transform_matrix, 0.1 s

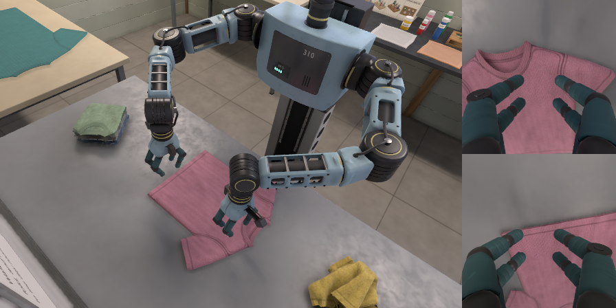R 537 -149 82, 0 0 -100, -99 17 0, 39, tips 19 -28 131, 19 27 131, -19 27 131, -19 -27 131. L 544 134 78, 0 -1 -100, 98 -17 0, 40, tips 19 28 131, 19 -28 131, -19 -28 131, -19 28 131. Base. Camera 888 328 787, -56 -38 -74, -64 77 9
right matrix: -0.171 -0.985 -0.005 0.537 -0.985 0.171 -0.001 -0.149 0.001 0.005 -1.000 0.082; gripper: 0.039; thumb: 0.019 -0.028 0.131; index: 0.019 0.027 0.131; middle: -0.019 0.027 0.131; ring: -0.019 -0.027 0.131
left matrix: 0.173 0.985 0.000 0.544 0.985 -0.173 -0.005 0.134 -0.005 0.001 -1.000 0.078; gripper: 0.040; thumb: 0.019 0.028 0.131; index: 0.019 -0.028 0.131; middle: -0.019 -0.028 0.131; ring: -0.019 0.028 0.131
base: 0.000 0.000 0.000

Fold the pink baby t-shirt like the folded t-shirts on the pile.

right matrix: -0.050 -0.999 0.003 0.552 -0.999 0.050 -0.002 -0.132 0.002 -0.003 -1.000 0.058; gripper: 0.040; index: 0.019 0.028 0.131; middle: -0.019 0.028 0.131; ring: -0.019 -0.028 0.131
left matrix: 0.051 0.999 0.000 0.554 0.999 -0.051 -0.005 0.145 -0.005 0.000 -1.000 0.056; thumb: 0.019 0.029 0.131; ring: -0.019 0.029 0.131
